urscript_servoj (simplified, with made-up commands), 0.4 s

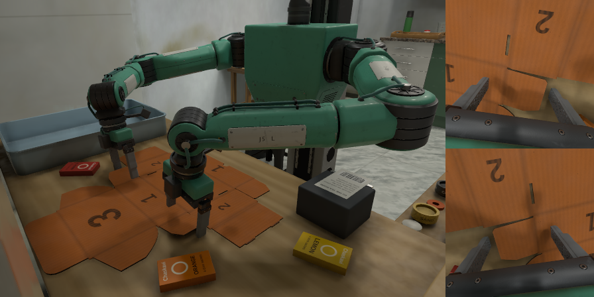R joints 81 27 -84 79 89 -83 51, 681 -99 23, -1 18 -98, 0 98 18, 100. L joints 85 37 -89 82 93 -80 44, 681 189 24, 0 -18 -98, 0 98 -18, 100. Torso joints 501. Base. Camera 976 649 423, -60 -68 -41, -74 67 -2
right: servoj([1.4203, 0.4682, -1.4581, 1.3741, 1.5449, -1.4517, 0.8914])
right: rq_move(23)
left: servoj([1.4754, 0.6421, -1.5459, 1.4251, 1.6313, -1.3960, 0.7657])
left: rq_move(23)
set_torso([0.501])
set_base([0.000, 0.000, 0.0000])

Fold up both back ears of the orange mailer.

right: servoj([1.3834, 0.5001, -1.3746, 1.3927, 1.6120, -1.3819, 0.8564])
right: rq_move(57)
left: servoj([1.4405, 0.6720, -1.4656, 1.4301, 1.7223, -1.3425, 0.7199])
left: rq_move(58)
set_base([0.000, 0.000, 0.0001])
